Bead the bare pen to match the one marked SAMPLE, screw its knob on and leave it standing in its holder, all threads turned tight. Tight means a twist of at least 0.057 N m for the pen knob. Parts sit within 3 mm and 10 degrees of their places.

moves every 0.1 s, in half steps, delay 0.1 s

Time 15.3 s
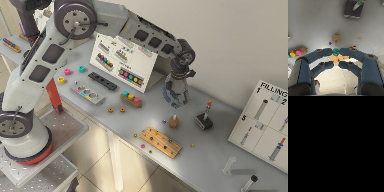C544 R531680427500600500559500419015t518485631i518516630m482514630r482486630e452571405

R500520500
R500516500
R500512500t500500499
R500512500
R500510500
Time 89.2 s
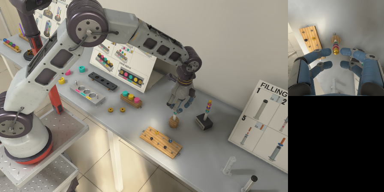C544 R538685426500600500567500575020t518482631i518518631m482518631r482483631e458577406

R505500516498390501500
R501500517500390500500
R498500517500390500500
R493500518500388500500
R491500515500388500500
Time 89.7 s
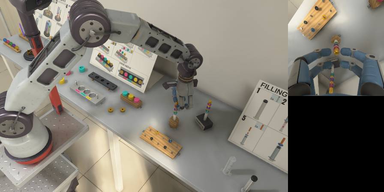C544 R539685431500600500470500595020t518482631i518518631m482518631r482483631e459579408

R489500511500390500500
R486500508500390500500
R485500507500394500500
R488500504500414500500
R491500502500440500500
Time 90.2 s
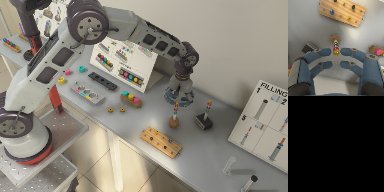C544 R536685433500600500403500524020t518482631i518518631m482518631r482483631e457577409

R494500499500466500500
R497500500502486499500
hold
R500498500500500500500
hold
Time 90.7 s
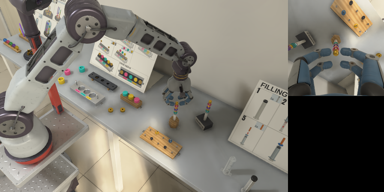C544 R534685434500600501400500494020t518482631i518518631m482518631r482483631e456576409

hold
R500502503t500502500i500498500m500498500r500502500
Rt500505500i500494500m500495500r500505500
R500500503t500505500
Rt500504500i500494500m500495500r500505500
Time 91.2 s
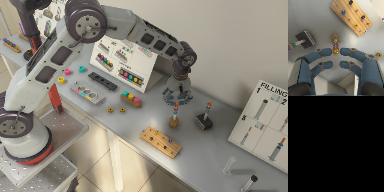C544 R534686434500600500400500494012t518486631i518514631m482514631r482486631e456576409

Rt500503500i500496499m500496500r500504500
R502500499500506500500t500505496i500489494m500491495r500509495
R504500499500524500500t500511491i500480486m500482487r500518487
R507500499500546500500t500514489i500477483m500480485r500519485
R512500499500574500500t500511492i500481487m500487492r500512492
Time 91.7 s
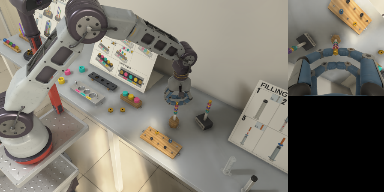C544 R535686434500600500400500506007t518488630i518511630m482507627r482494627e456577409

R514500495500598500500t500512494i500482489m500487493r500513493
R515500491500608500500t500510495i500483491m500489494r500511494
R513500487500610500500t500509496i500485492m500491495r500510495
R509500485500612500500t500508496i500487493m500492496r500508496
R507500482500612500500t500507497i500489494m500494497r500506497
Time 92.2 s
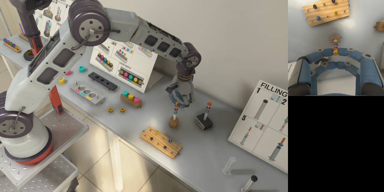C544 R538685432500600500445500584007t518488630i518511630m482506628r482494628e458578409

R504500482500612500500t500506497i500490495m500496498r500504498
R501502482501610502500t500505497i500492496m500497498r500503498
R498502484501610502500t500504498i500493497m500498499r500502499
R493502485500612500500m500499499r500501499
R489500486500612500500i500493497
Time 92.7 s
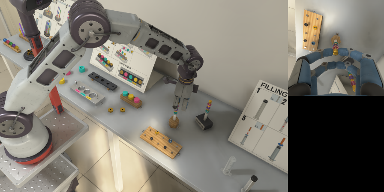C544 R539686427499600500544500590008t518488630i518511631m482507628r482494628e459578406

R487500487500610500500t500504498
R487500490500610500500
R484500495500612500500
R483500498500612500500
R483500501500610500500
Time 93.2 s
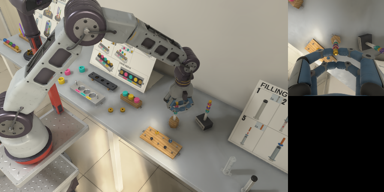C544 R535686425500600500600500507008t518488631i518512631m482507628r482494628e457576405

R484500505500610500500
R485500509500612500500
R489500511500612500500
R490500513500610500500
R491500515500610500500
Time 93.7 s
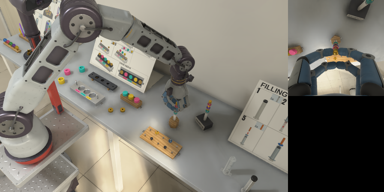C544 R531686427500600500549500413008t518487631i518512631m482507628r482494628e454573406

R495500516500612500500
R499500518502612499500
R503500518502610499500
R505500516500610500500
R508500514501608502500
